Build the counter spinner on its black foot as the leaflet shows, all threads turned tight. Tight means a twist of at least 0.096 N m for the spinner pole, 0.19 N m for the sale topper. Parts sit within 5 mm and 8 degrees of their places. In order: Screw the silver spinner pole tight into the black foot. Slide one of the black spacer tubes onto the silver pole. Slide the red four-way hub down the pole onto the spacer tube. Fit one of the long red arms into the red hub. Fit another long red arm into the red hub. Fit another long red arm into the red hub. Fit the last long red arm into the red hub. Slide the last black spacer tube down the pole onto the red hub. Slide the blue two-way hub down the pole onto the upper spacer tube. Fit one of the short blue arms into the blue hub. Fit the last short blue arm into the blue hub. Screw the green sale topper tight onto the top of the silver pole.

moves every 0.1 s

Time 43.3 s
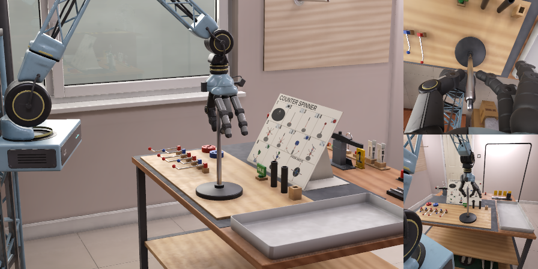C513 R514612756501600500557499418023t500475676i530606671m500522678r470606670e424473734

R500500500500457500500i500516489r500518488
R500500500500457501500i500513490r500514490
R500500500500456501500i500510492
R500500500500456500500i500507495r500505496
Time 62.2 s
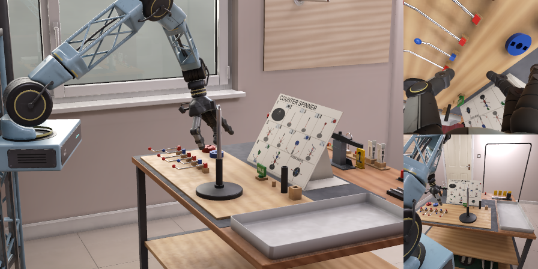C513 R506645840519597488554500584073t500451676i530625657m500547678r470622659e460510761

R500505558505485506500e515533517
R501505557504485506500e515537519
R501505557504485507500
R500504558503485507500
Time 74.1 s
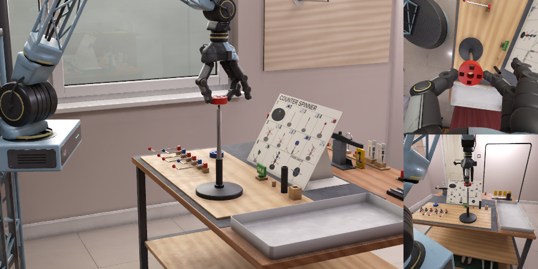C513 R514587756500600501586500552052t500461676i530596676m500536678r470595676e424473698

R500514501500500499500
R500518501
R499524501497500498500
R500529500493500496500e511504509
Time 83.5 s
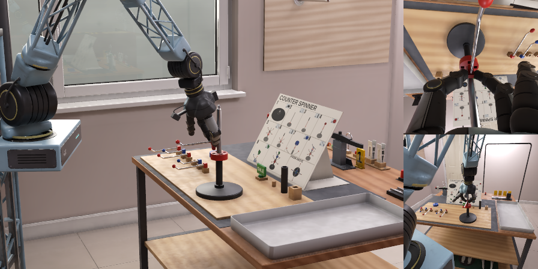C513 R509622753531591527458488590008t500484676i530608670m500515677r470595677e425478680

hold
hold
hold
hold
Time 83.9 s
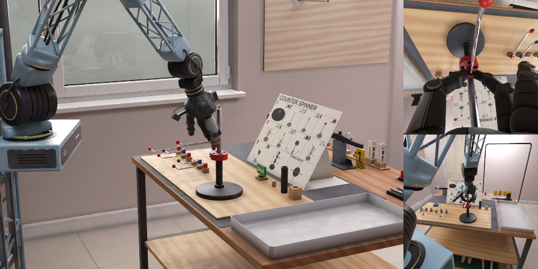C513 R508622753531591527457488590008t500484676i530608670m500515677r470595677e425478680

hold
R500503501
R500506501
R501509501
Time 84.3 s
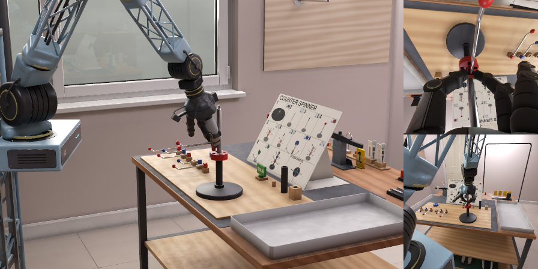C513 R509623753531591527457488590008t500484676i530608670m500515677r470595677e426478681

R500509500
R500506500
R500504500
hold
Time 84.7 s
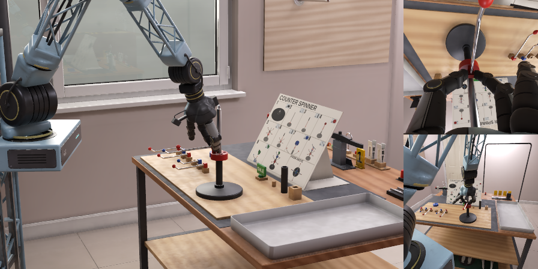C513 R509626753531591527457488590008t500484676i530608670m500515677r470595677e428479683

hold
hold
R500502499
R500505500
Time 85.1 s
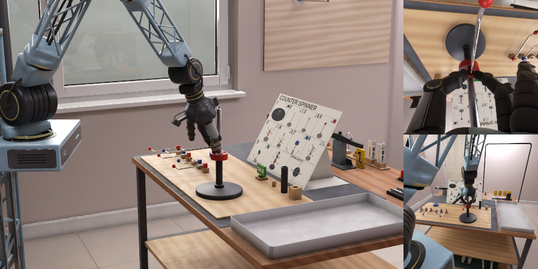C513 R509627753531591527457488590008t500484676i530608670m500515677r470595677e428479683

R500506500
R499505500t500514494m500479490
Rt500505498m500493497
Rt500499500m500500501
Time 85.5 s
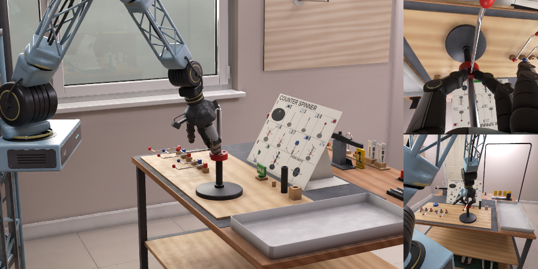C513 R509628753531591527457488590008t500484675i530608670m500515678r470595677e429479684

Rm500500499
Rt500498500m500500499
Rm500500499
Rt500496500m500502500
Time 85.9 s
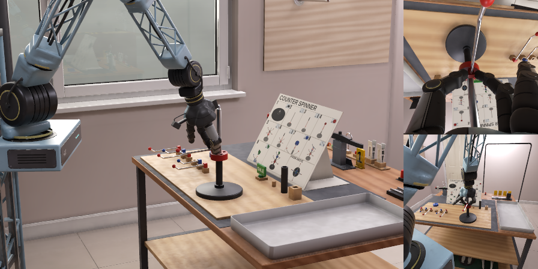C513 R509628753531591527457488590012t500482675i530608670m500518678r470595677e429479684

Rt500491501i500505496m500506500r500510495
Rt500489501i500509494m500507500r500517491
Rt500489501i500510493m500504500r500522486
R500499500t500494500i500511491r500518487
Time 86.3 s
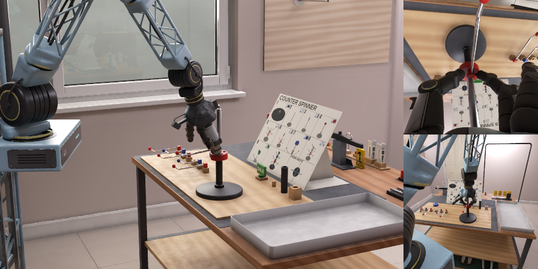C513 R509629753531591527457488590027t500473676i530616664m500524678r470610668e430479684

R498494498t500499500i500508493
R496488497t500503500i500505496r500508494
R493481497r500505496
R490480505499500499500i500505496e482491497
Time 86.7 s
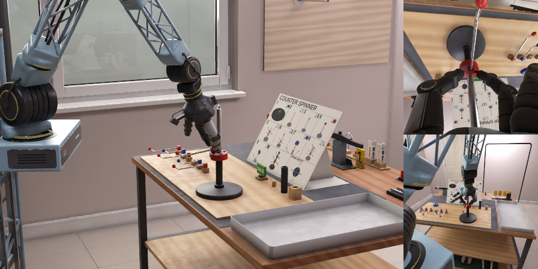C513 R507624753531591527457488590027t500473676i530622659m500524678r470624658e425478681

R488489522498500499500e492492515
R488499537498501499500e504494528
R490508539498501499500e510497532
R491510534499500498500i500502498e512499532
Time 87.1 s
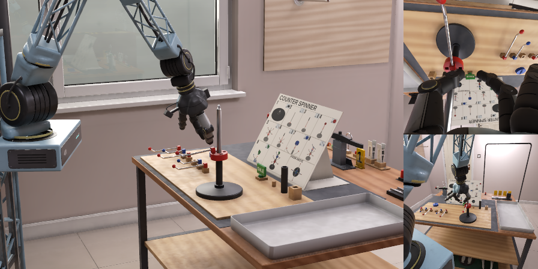C513 R502622765533591524458491590026t500474676i530623659m500524678r470625657e425475691

R491512532499500498500e513501530
R491515533498501499500e519505526
R490519534498501499500e527513519
R491520536499500498500i500503497e533519514
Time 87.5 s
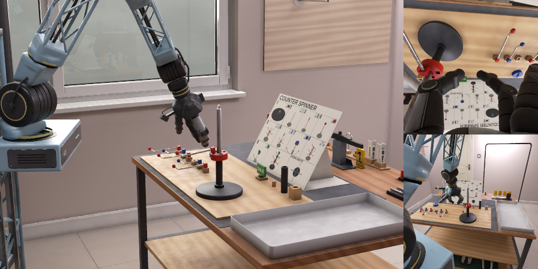C513 R498629780535591521459495591026t500474676i530623659m500524678r470625657e434478702

R490521539499500498500e533520519
R489522541499501498500e532521527
R488524544498501498500e533524533
R488524545498501498500e532526537
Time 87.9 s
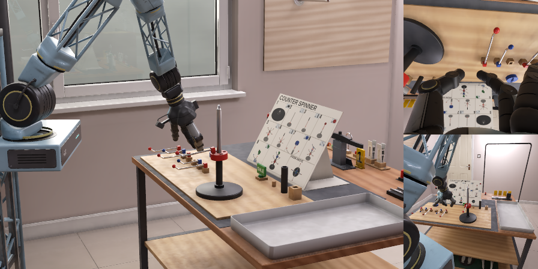C513 R494639797537591519459498591026t500474676i530622659m500524678r470625657e448487713

R490520537498501498500e525523532
R492514525
R496506512500500499500
R499502504
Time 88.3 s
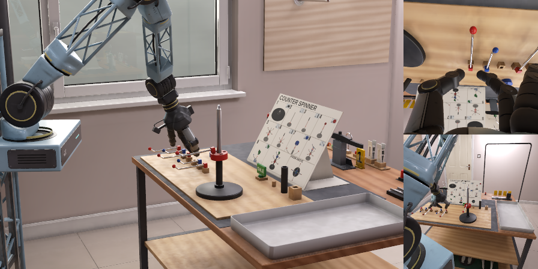C513 R491645809539590517461500592026t500474676i530622659m500524678r470625657e456495723

hold
hold
R502503501
R506507502
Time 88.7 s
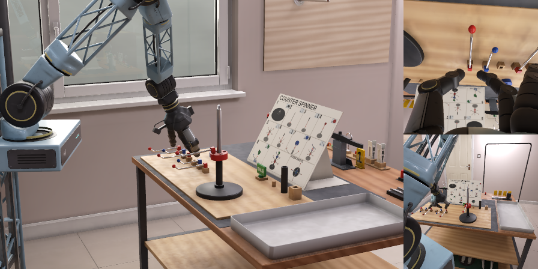C513 R491646810540590517460500592026t500474676i530622659m500524678r470625657e457495724

R512513504
R517518506
R519521507
R517521507
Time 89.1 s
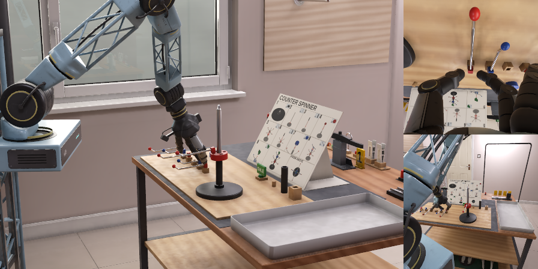C513 R499654813539590517460500592026t500474676i530622659m500524678r470625657e463503726

R511517505
R507513503t500502500i500502498m500499500
R503506501t500505500m500496500
hold
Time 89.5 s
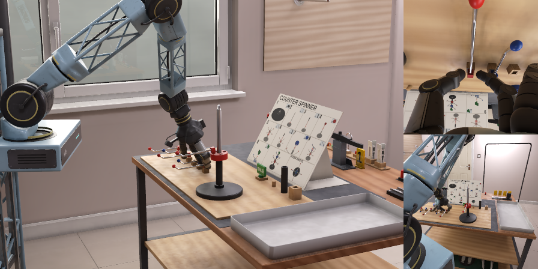C513 R501659814539590517460500592021t500477676i530621660m500522678r470625657e467508728

Rt500505500i500503497m500496500
R500500500t500505500m500496500
Rt500505500m500496500
Rt500505500m500496500
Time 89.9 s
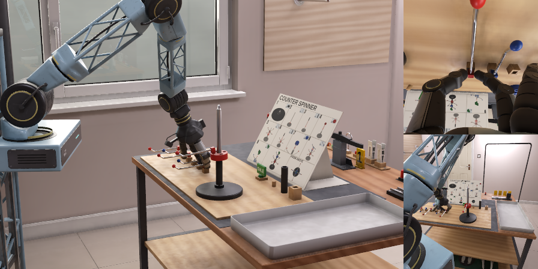C513 R501659814539590517460500592012t500482676i530621660m500517678r470625657e468508728

Rt500499500m500496500
Rt500503499m500496499
Rt500510496i500501499m500486494r500497503
R500499500t500518492i500497502m500477488r500493506
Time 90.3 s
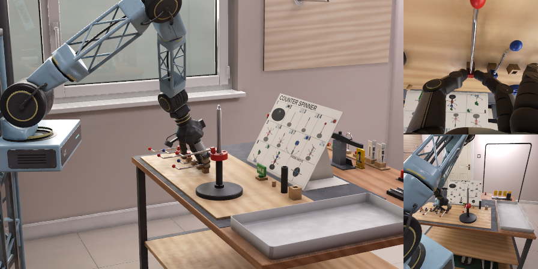C513 R501659814539590517460500592009t500483676i530620661m500515677r470623658e468508728

R500492500t500519491i500493505m500474487r500492507
R500485500t500519492i500493505m500474487r500492506
R499481500i500496503r500492506e491487494
R500482500i500499500r500492506
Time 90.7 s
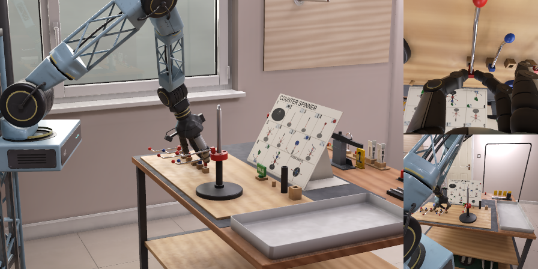C513 R501653814539590517460500592008t500484675i530607671m500515677r470613667e465504727

R500489499i500501499m500473487r500492505
hold
R500500500
Ri500504497r500495503
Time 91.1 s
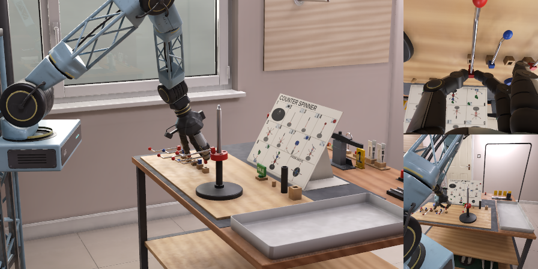C513 R501651814539590517460500592008t500484675i530604673m500515677r470606671e463502726

R500499499500501500500r500493504
R500494494500507500500
R500488488500516500500
R501478479500527501500
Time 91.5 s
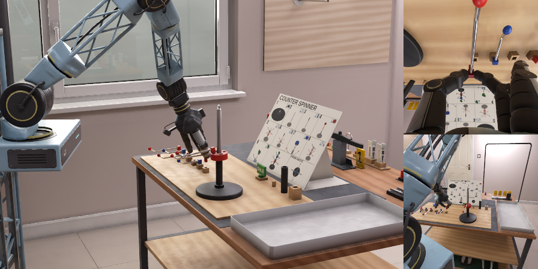C513 R501647810542590511476500597008t500484675i530602674m500515677r470599675e461500726

R503470471500537502500e480480499
R503467466499542502500e480480498
R503467466499543502500e481482498
R504466466500543502500e483484496
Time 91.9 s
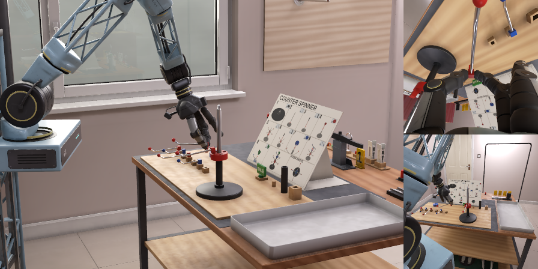C513 R502633795538592486537499593008t500484675i530602674m500515677r470599675e452491725

R505466465500543501500e485486494
R506470462500541501500
R509475460501538501500
R515485454501531500500
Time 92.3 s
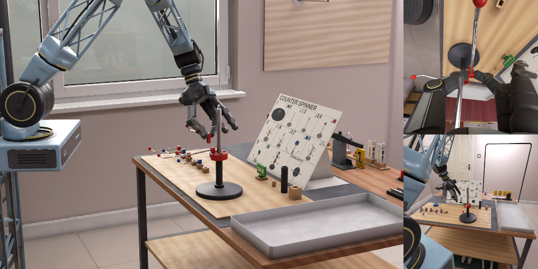C513 R505621778524593470582497557008t500484675i530602674m500515677r470599675e446485721

R519495450501523498500e496496481
R517501459501515498500
R511502472500509498500
R506501487500504499500
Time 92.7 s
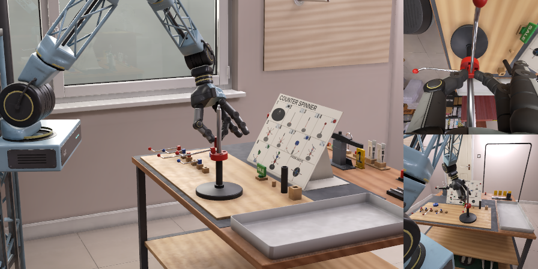C513 R511622762519592467592495539008t500484675i530602674m500515677r470599675e444484715

R502500496
hold
hold
hold
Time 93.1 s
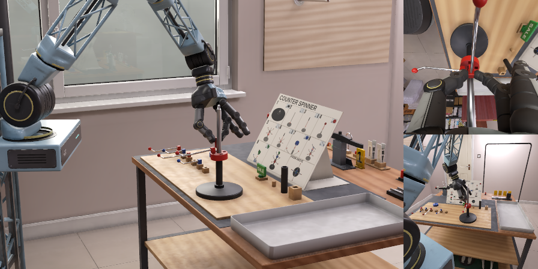C513 R511622762519592467592495539008t500484675i530602674m500515677r470599675e444484714

hold
hold
R500503500
R500506500500501500500
R500508500
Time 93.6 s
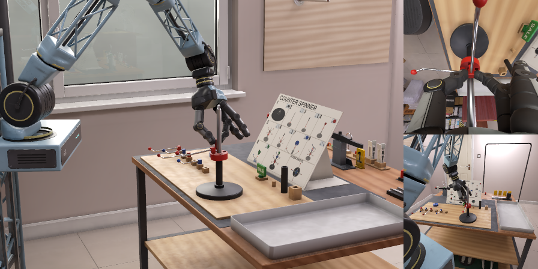C513 R512623762519592467592495538008t500484675i530602674m500515677r470599675e445485715

R499508500
R499507500
R500504500
hold
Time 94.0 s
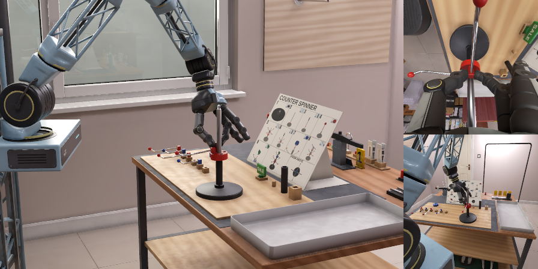C513 R511626762519592467592495538008t500484675i530602674m500515677r470599675e447486716

R500500499
hold
hold
R500502500500499500500
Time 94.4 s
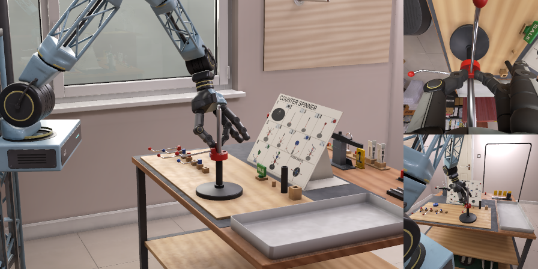C513 R511626762519592467592495538008t500484675i530602674m500515677r470599675e447486716

R500505500
R499506500500499500500
R499505500t500513494i500505497m500479491r500499500
R500503500t500505498i500502499m500493497
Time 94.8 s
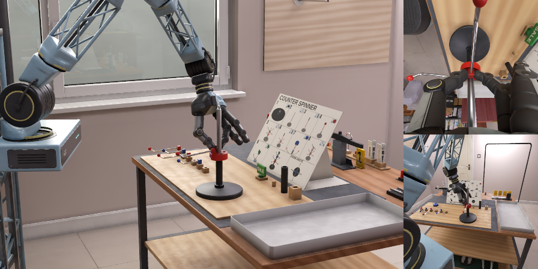C513 R511628762520592467592495540008t500484675i530603674m500515677r470598675e448487716

Rt500499500i500501500m500500501r500501500
Rm500501500r500501500
Rt500499500
R500500500500499500500t500499500i500498501m500500499
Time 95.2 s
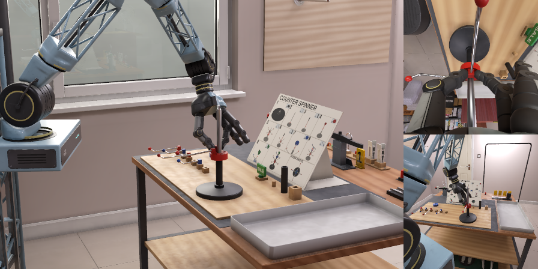C513 R511629762520592467592495540012t500482676i530602674m500517678r470599675e448487716

Rt500496500i500503499m500502500r500504497
Rt500492500i500510494m500507500r500511493
Rt500492500i500516489r500515490
Rt500495500i500511492m500504500r500516489
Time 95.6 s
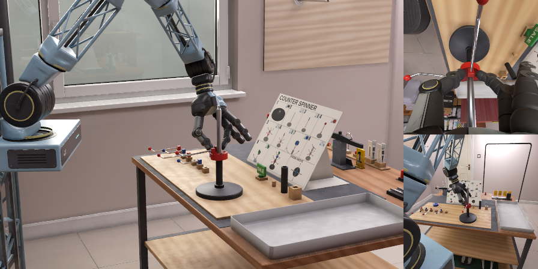C513 R511629762520592467591495540025t500475676i530613667m500523678r470611667e448487716

Rt500498500i500506495r500514490
R499495501i500506495r500510492
R497490503i500509493r500506495e495496498
R494482509500499500500e491493499
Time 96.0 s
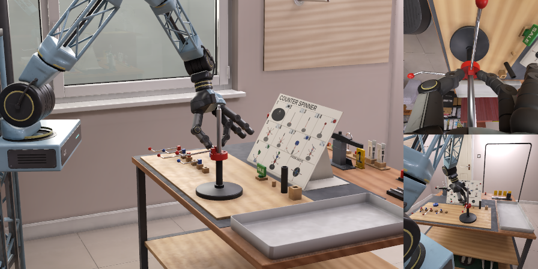C513 R510626763520592467591495541026t500474676i530622659m500523678r470623658e447486716

R492478516500497500500r500502498e488491502
R486480529499491500500e488491508
R481486541499484500500r500501499e491494514
R478492549499480500500i500502498e495497517
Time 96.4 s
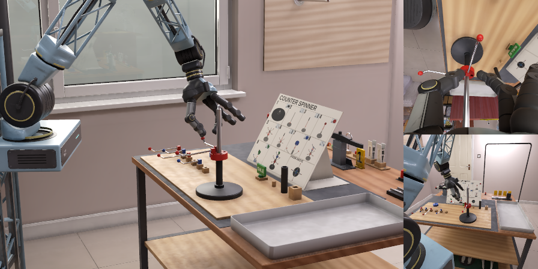C513 R504618778526592470583495556026t500474676i530623658m500523678r470624657e442482719

R476496552499478500500e499499519
R476501552499478500500e503503521
R476506553499478501500e506507522
R477512552499478501500e510511524
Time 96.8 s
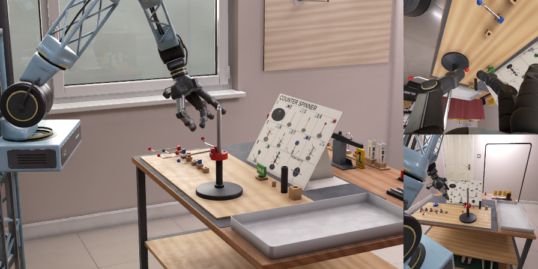C513 R494619801534592478560497580026t500474676i530623659m500523678r470625657e443484728

R477516552500478500500e512513525
R477519551500478499500e513515527
R477519551500478499500e512517528
R477519551500478500500e512518529
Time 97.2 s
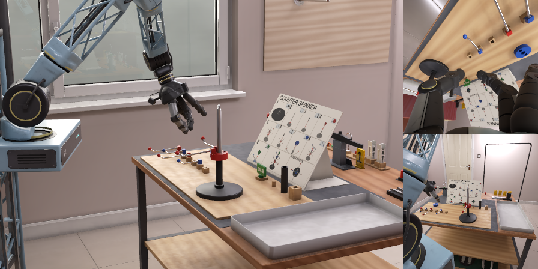C513 R484627824540591489530498595026t500474676i530623659m500524678r470625657e448490740

R477519551500478500500e511518530
R477519551500478500500e510519530
R477519550500478499500e509521530
R478519550500478499500e508522530
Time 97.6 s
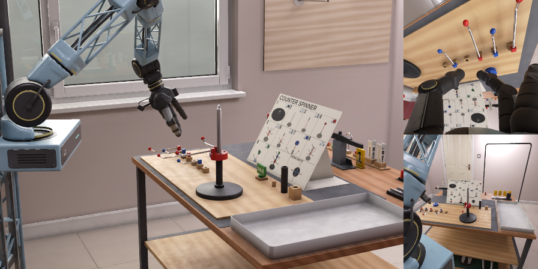C513 R474636846542591501498499600026t500474676i530623659m500523678r470625657e453499754

R478519550500478499500e507523530
R479519550501479499500
R480518548501479500500
R484513538501483500500
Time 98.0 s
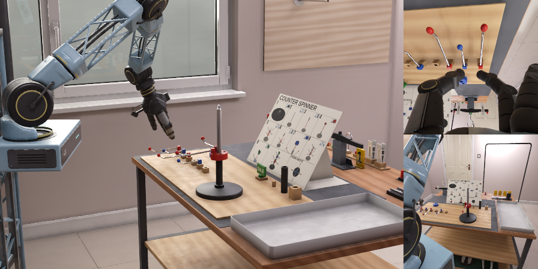C513 R465644868540591514467500594026t500474676i530623659m500524678r470625657e455509767

R490509525501489499500e503513513
R495504512501495500500
R499501503501498500500
hold
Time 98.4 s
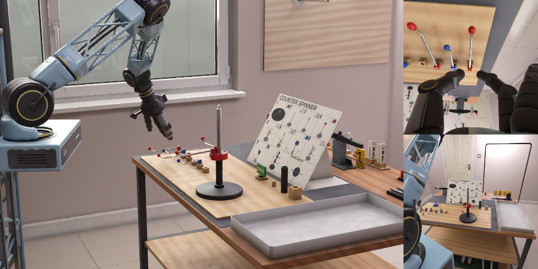C513 R463645873539590517460500592026t500474676i530623659m500523678r470625657e456513771

R500500499500500500500
hold
hold
R503502500
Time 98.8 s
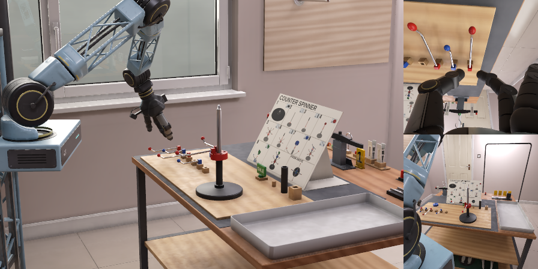C513 R463645873539590517460500592026t500474676i530623659m500523678r470625657e456513771

R507506502
R512512505
R516517507
R518520507
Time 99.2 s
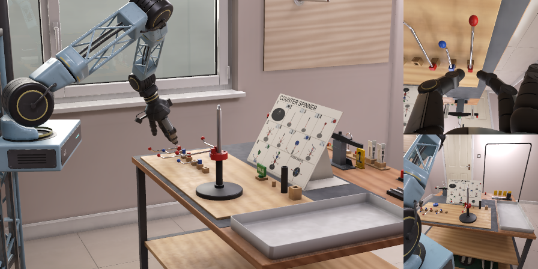C513 R469651875539590517461500592026t500474676i530623659m500523678r470625657e458517773

R517521507
R512518505e508517505
R507514503t500501500i500502498m500499500
R504507501t500505500m500496500
